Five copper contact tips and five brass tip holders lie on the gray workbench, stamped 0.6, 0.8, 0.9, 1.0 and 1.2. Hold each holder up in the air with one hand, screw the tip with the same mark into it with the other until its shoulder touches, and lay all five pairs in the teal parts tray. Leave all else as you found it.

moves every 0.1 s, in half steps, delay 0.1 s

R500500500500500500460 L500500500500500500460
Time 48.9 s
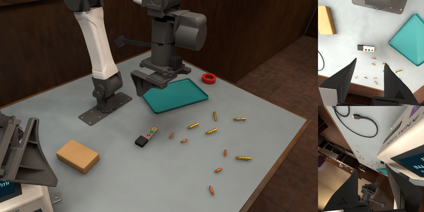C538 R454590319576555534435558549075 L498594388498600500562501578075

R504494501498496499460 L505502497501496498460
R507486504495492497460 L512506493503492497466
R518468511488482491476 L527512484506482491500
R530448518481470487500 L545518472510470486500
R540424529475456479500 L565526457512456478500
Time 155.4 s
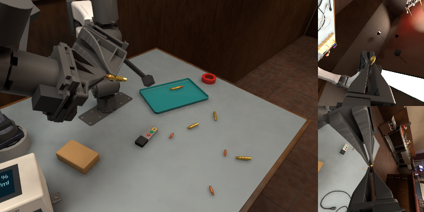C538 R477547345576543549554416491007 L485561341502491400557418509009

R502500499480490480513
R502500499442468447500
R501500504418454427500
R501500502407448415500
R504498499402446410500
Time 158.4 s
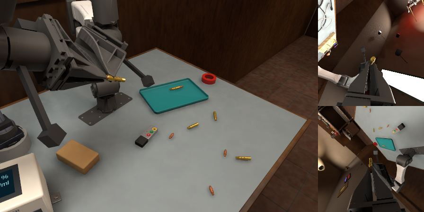C538 R477548345563531572439576521007 L485562341501491400557418508009

R498494506600554591500
R498494506601552589500
R498494506601552589500
R498492506601554589500
R500492506601554589500
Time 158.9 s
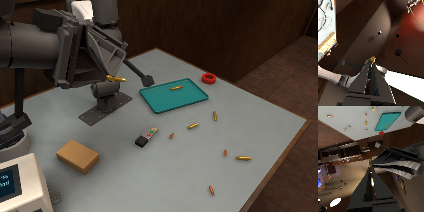C538 R477548346573525564437489577007 L485562341501491400557418508009

R500492506601554589500
R501490504601552587500
R503492505601552587500
R503494505599552586500
R503496503601554589500
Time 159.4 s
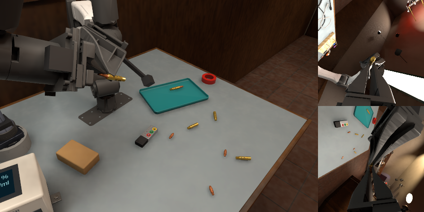C538 R477547346579533552502414551007 L485561341501490400556418508009

R503498503599554586500
R504498501589548577500
R503500497571538560500
R502500501527514522500
R502500501482490481512
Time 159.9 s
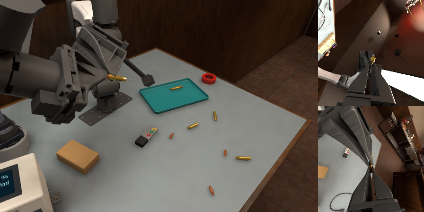C538 R478547346575544550558421483007 L485561341502490400556418509009

R499498504442466447500
R499498502419454425500
R498498506407446415500
R502496501404446410500
R501494502402444410500
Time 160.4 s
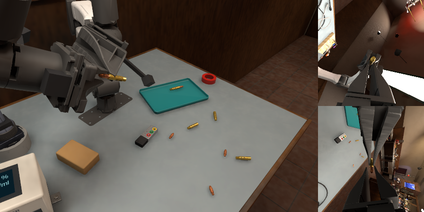C538 R477547346578535552517409537019 L485561341501490400556418509009

R501498504402444410500
R501498504402444410500
R499500502402444410500
R500498500402444408500
R498496499402444408500
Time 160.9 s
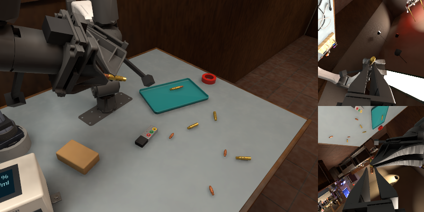C538 R477548346574526562445470578019 L485561341501490400556418509009

R496494499404444409500
R496494499402442408500
R496498499402442410500
R498502499402444410500
R498502499402444410500
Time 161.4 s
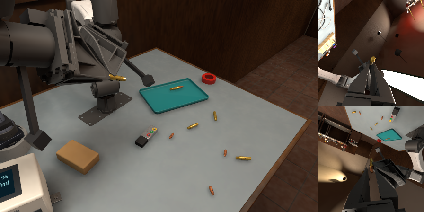C538 R477547346564529571432564535019 L485561341501490400556418509009

R496502499403446412500
R496500499413452421500
R496500501428460436500
R496500501453472459500
hold
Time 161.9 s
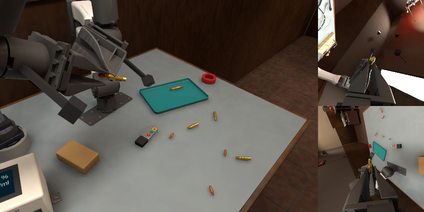C538 R478548345558540571480592465019 L485561341501490400556418509009

hold
hold
R498498501520512518488
R498496501544524538500
R498498499568540563500
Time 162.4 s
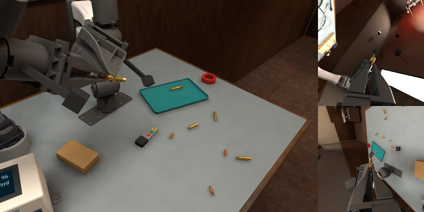C538 R477548346558540571481592465007 L485561341501491400557418508009

R498496501585548578497
R498496501595554587500
R497494505600554591500
R498494508600554591500
R498492508601554589500
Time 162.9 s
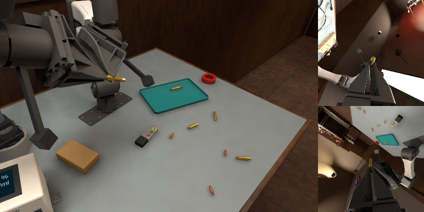C538 R477548345564529571431563537007 L485561341501491400557418508009

R498492508601554589500
R500490508601554587500
R500490508601552587500
R500490508601552587500
R502490507601554587500
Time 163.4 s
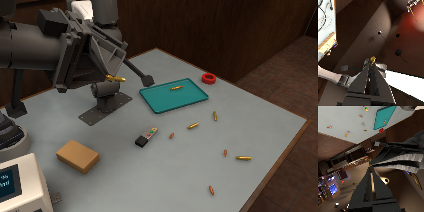C538 R477548346575526561447469579007 L485561341501491400557418508009

R502490507601554587500
R503490505602554585500
R505492505602554585500
R505494503601554587500
R503496503599554586500
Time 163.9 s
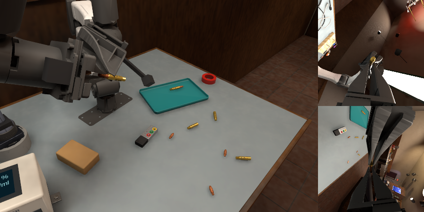C538 R477547346578536551518409536007 L485561341501490400556418509009

R503496503590548575500
R504498499571538560500
R504498499527514522500
R504496499480488480513
R499496504442466445500
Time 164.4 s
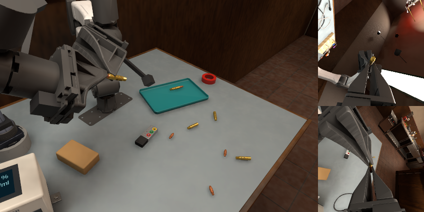C538 R478547345575544549558420483009 L485561341502490400556418509009

R498496506419452425500
R501496504407448413500
R502498501404446410500
R501498502402444410500
R501498504402444410500
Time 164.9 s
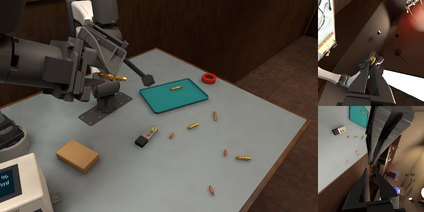C538 R477547346578532553501414551020 L485561341501490400556418509009

R501498504402444410500
R501498502404444410500
R499496502404444409500
R499496502404444409500
R498494501402444408500
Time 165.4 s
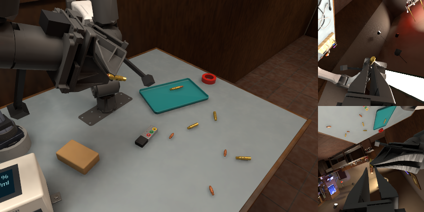C538 R478548346572525565436490576020 L485561341501490400556418509009

R496496499404444409500
R496498499402444410500
R496502499402444410500
R498504499400444409500
R498506499401446412500
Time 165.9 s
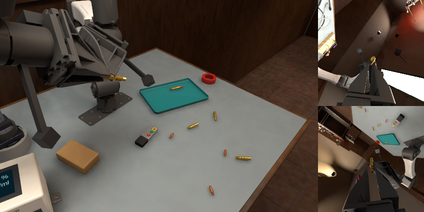C538 R478547346562530573439576520020 L485561341501490400556418509009

R498502499411450421500
R496500501429458434500
R493498502455474457500
R495500503478486480500
hold
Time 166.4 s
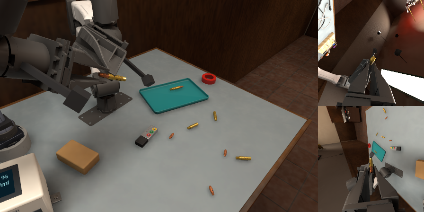C538 R478547346558540571486591461020 L485561341501490400556418509009

R496502501
R496500501498500499500
R499500498
hold
hold
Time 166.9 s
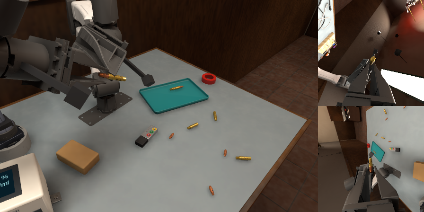C538 R478547346557541571487590459020 L485561341501490400556418509009

R498500499520512520487
R496498499543524540500
R498496499570538562500
R498496501587548577497
R497494505595552585500
